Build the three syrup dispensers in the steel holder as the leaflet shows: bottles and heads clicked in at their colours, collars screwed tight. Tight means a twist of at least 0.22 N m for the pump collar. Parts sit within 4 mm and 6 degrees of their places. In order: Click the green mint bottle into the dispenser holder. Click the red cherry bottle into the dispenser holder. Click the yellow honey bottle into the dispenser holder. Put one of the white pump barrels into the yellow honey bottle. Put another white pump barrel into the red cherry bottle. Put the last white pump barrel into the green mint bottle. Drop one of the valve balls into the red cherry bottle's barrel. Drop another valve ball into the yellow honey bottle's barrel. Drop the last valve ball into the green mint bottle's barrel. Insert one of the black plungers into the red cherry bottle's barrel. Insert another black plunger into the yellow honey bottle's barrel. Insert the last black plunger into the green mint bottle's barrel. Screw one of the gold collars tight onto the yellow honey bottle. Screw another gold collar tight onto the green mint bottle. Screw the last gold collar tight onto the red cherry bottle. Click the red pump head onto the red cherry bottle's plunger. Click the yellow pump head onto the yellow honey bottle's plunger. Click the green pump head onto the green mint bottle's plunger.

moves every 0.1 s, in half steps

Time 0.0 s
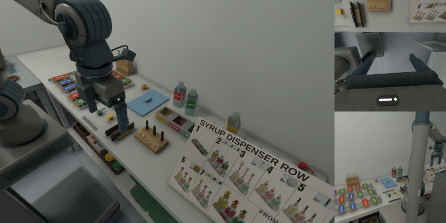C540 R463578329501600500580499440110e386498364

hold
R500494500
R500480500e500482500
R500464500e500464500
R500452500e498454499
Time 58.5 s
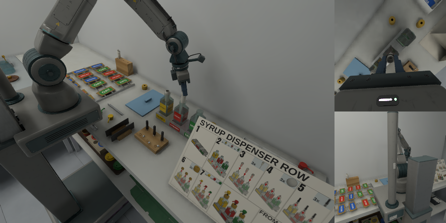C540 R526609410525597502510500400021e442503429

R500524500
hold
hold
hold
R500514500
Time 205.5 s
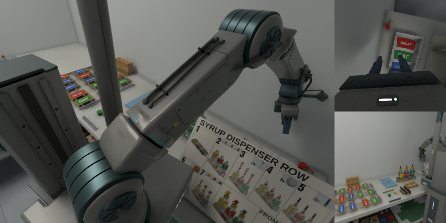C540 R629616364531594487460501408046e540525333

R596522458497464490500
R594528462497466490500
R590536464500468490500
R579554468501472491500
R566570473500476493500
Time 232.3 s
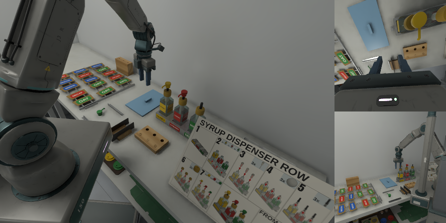C540 R476607428500600501563500423045e451498360

R401542500498490501500
R401542500498490501500
R401544500500490500500
R401544500500490500500
R401546500500490500500
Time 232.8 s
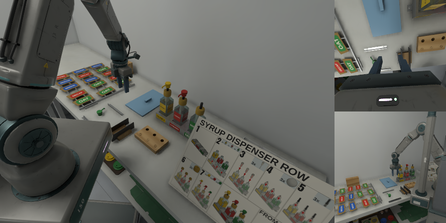C540 R449619428500600500570500429045e442498366

R403548501500490500500
R405550500501490502500
R410554500501490502500
R413560498500490500500
R425564500500492500500
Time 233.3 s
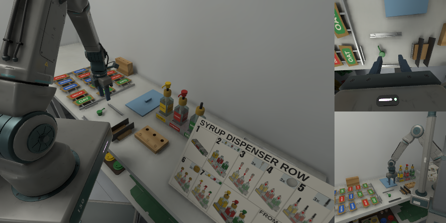C540 R424633428500600500577500436045e431504376

R438564500500492500500
R462556500
R480544500500496500500
R494524501
hold
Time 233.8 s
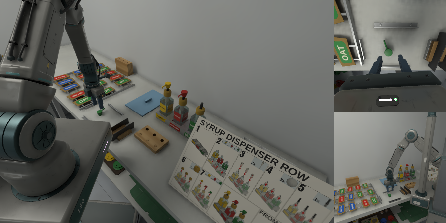C540 R414647428500600500580500439045e425512385

hold
R499498498
hold
hold
R495522503501502502500
R492546506
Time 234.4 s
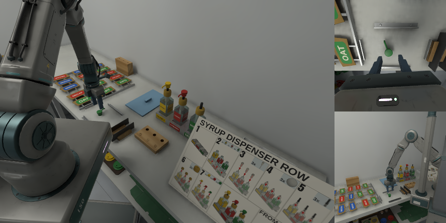C540 R414648428500600500579501439045e425513386

R494554505
R497548504
R498538501
R500528500
R500516500502500499500
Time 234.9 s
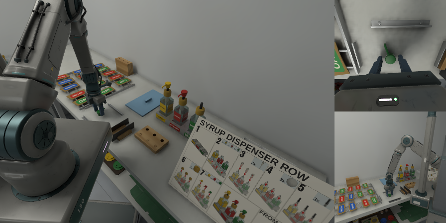C540 R413660429499600500579501439045e423522392

R499508498
hold
hold
R502500499500500500460
R500500500500500500460
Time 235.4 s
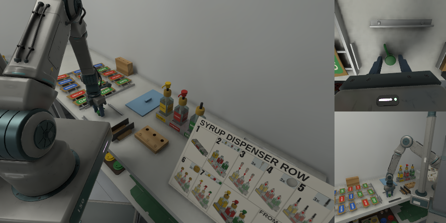C540 R413661429500600501579501439037e422523393

R500500500500500500463
hold
hold
hold
R502476499500494500500
R508448498500484500500
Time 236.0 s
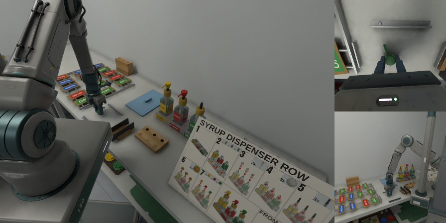C540 R413658429500600501581501441027e423521392

R525424493500470500500
R542416487500458500500
R560416483500452500500
R574424479500448500500
R582432477498446501500
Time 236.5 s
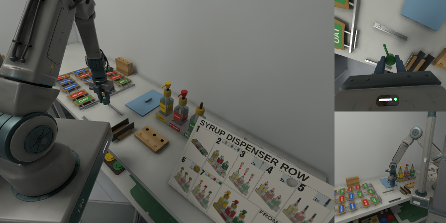C540 R428636425500600502598501479027e437506377

R587438477498446501500
R590444476500446500500
R593448472500444500500
R594450474499444498500
R596454475499444498500
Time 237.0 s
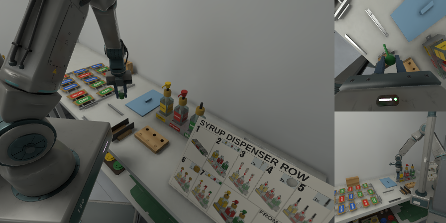C540 R453622418500600501595500530027e455499359

R596458475500444500500
R597458472500444500500
R597460472500444500500
R598462474500442500500
R600464473500442500500
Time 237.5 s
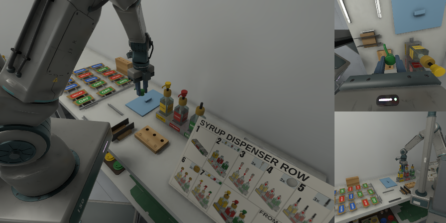C540 R479611411500600501567500574027e468498344

R600464473502442499500
R600466473502442499500
R600466473500444500500
R600466473499444498500
R599466471499442498500
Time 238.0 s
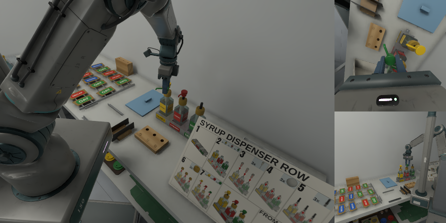C540 R506601404500600501521499598027e479502331

R600468473500442500500e546532461
R602472472500442500500e548538465
R604476472502442499500
R602482472502444499500
R594496474500446500500
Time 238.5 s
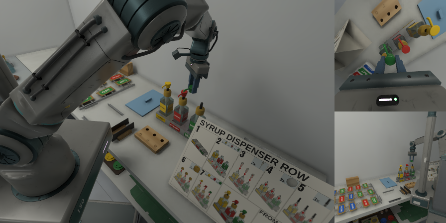C540 R534595396500600501468499595027e491512322

R583512479499452498500
R556526487499464498500
R527532492499476498500
R510522498502488499500
R502508499502496499500
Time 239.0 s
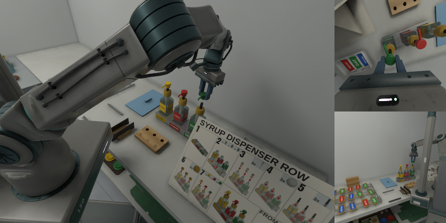C540 R544601394500600501446499584027e498521321

hold
hold
hold
hold
R500510500
R498522501
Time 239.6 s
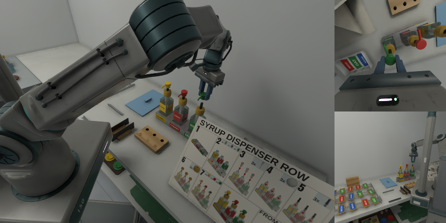C540 R544601394500600501446500584027e498521321

R498528501
R499524498
R499520498
R500516500
R502514499
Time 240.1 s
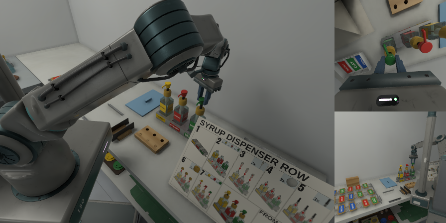C540 R544607394500600501446500584027e500523322

R502512499
R501518497498500501500
R501526497
R499532498
R499536498
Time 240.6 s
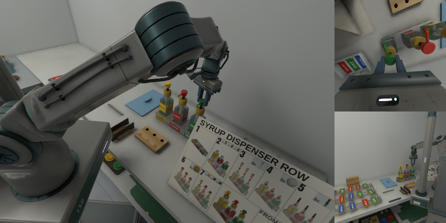C540 R544609394501600501446500584028e500524322

hold
hold
R502516499
R500502500499500503516
R500500500
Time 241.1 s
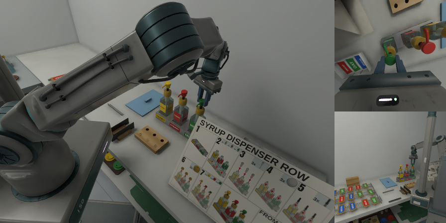C540 R544609394500600500446500584029e500524322

hold
hold
R500496500
R500486500
R500474500
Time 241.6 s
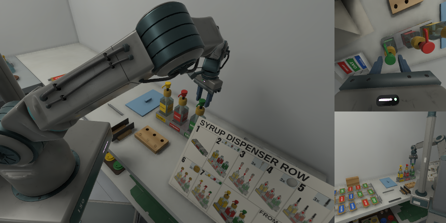C540 R544608394500600500446500584043e500524322

R500470500
R500472500
R499482498
hold
hold
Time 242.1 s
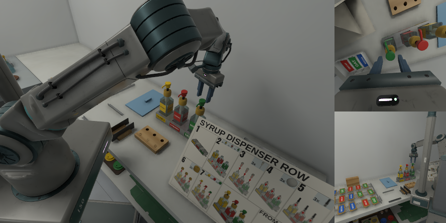C540 R544603394500600500446500584043e498522322

R500500500500500500460
R500500500500500500460
R500500500500500500465
hold
hold
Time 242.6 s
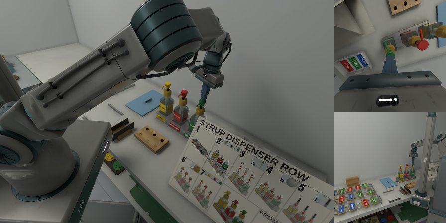C540 R544603394500600500446500584000e498522322

R500506500
R500514500
R498520501
R498520501
R499526498
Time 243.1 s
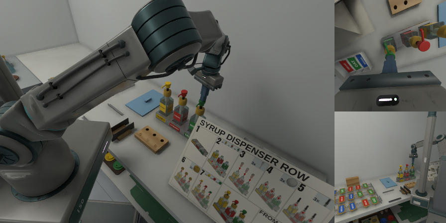C540 R544605394501600501446500584000e499522322

R500532500500500500500
R499534498
hold
hold
R500524500
R500516500e507512497
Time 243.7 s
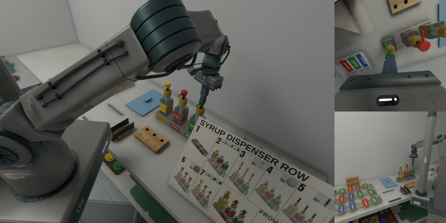C540 R544605394501600501446500584000e499522322

R500504500
R499490498
R499474498
R496458497500500500540
R486444493500500500540
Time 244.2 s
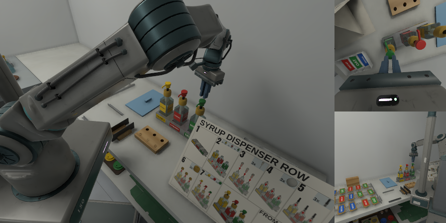C540 R543599393500600500446500584025e498521321

R474432488500500500540
R459430479500500500540
R451438474500500500535
R451452476
R458468480
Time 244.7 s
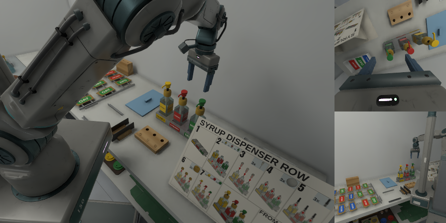C540 R532583388501600501446500584084e488508315

R471492485
R482510491
R492512497
hold
hold
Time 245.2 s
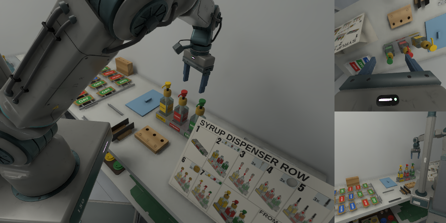C540 R529584386501600500446500584084e485505312

hold
hold
hold
hold
hold
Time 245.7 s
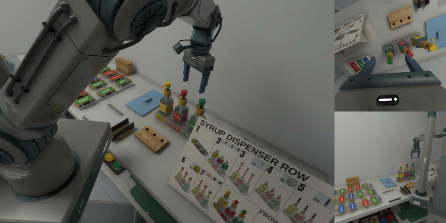C540 R529584386501600500446500584084e485505312

done
